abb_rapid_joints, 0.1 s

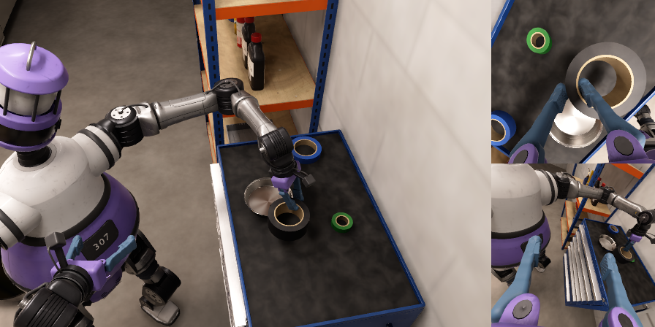R joints 76 31 -36 101 -47 89 -40, 365 -71 1279, -43 79 -44, 85 52 10, 100. L joints 91 61 -78 95 -101 88 39, 566 385 1076, 33 4 -94, 10 -100 -1, 19. Torso joints 252. Camera 858 -259 2003, -39 55 -74, 82 57 -1
T_ROB_R: MoveAbsJ [76.0,30.7,-35.9,101.2,-47.1,89.4,-40.4], vmax, fine, tool0;
T_ROB_R: g_MoveTo 100.0;
T_ROB_L: MoveAbsJ [91.4,60.6,-77.8,94.9,-100.8,88.5,38.9], vmax, fine, tool0;
T_ROB_L: g_MoveTo 19.3;
Set_torso [252.5];

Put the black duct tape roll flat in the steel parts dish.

T_ROB_R: MoveAbsJ [76.0,30.7,-35.9,101.3,-47.2,89.4,-40.4], vmax, fine, tool0;
T_ROB_L: MoveAbsJ [91.2,67.1,-77.1,102.3,-101.1,91.0,48.1], vmax, fine, tool0;
T_ROB_L: g_MoveTo 0.2;
